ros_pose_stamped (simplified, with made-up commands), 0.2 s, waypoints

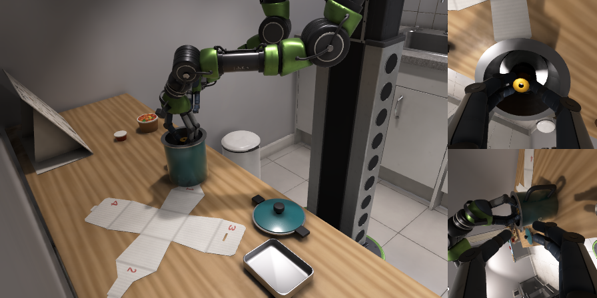R 399 -254 994, 60 72 -34, -22 -26 -94, 34, tips 0 -26 145, 12 25 147, -12 25 146. L 504 -130 955, -4 8 -100, 39 -92 -9, 20, tips 0 19 145, 12 -18 146, -12 -18 146. Base. Camera 908 677 1440, -48 -71 -51, -80 59 -7
right_pose: {position: {x: 0.3986, y: -0.2543, z: 0.9944}, orientation: {x: -0.771, y: 0.278, z: -0.194, w: 0.540}}
right_gripper: {position: 0.0340}
right_thumb: {thumb_x: 0.0000, thumb_y: -0.0264, thumb_z: 0.1451}
right_index: {index_x: 0.0115, index_y: 0.0247, index_z: 0.1466}
right_middle: {middle_x: -0.0115, middle_y: 0.0248, middle_z: 0.1465}
left_pose: {position: {x: 0.5038, y: -0.1304, z: 0.9549}, orientation: {x: -0.979, y: -0.199, z: 0.013, w: 0.045}}
left_gripper: {position: 0.0204}
left_thumb: {thumb_x: 0.0000, thumb_y: 0.0192, thumb_z: 0.1449}
left_index: {index_x: 0.0115, index_y: -0.0181, index_z: 0.1460}
left_middle: {middle_x: -0.0115, middle_y: -0.0184, middle_z: 0.1459}
base: {forward: 0.0000, left: 0.0000, turn_left: 0.000}

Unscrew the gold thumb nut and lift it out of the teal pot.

right_pose: {position: {x: 0.3987, y: -0.2545, z: 0.9943}, orientation: {x: -0.771, y: 0.278, z: -0.194, w: 0.540}}
right_gripper: {position: 0.0341}
right_thumb: {thumb_x: 0.0000, thumb_y: -0.0258, thumb_z: 0.1451}
right_index: {index_x: 0.0115, index_y: 0.0247, index_z: 0.1467}
right_middle: {middle_x: -0.0115, middle_y: 0.0246, middle_z: 0.1466}
left_pose: {position: {x: 0.5040, y: -0.1309, z: 0.9571}, orientation: {x: -0.983, y: -0.178, z: 0.012, w: 0.046}}
left_gripper: {position: 0.0249}
left_thumb: {thumb_x: 0.0000, thumb_y: 0.0223, thumb_z: 0.1449}
left_index: {index_x: 0.0115, index_y: -0.0211, index_z: 0.1460}
left_middle: {middle_x: -0.0115, middle_y: -0.0214, middle_z: 0.1459}
base: {forward: 0.0001, left: -0.0001, turn_left: 0.000}
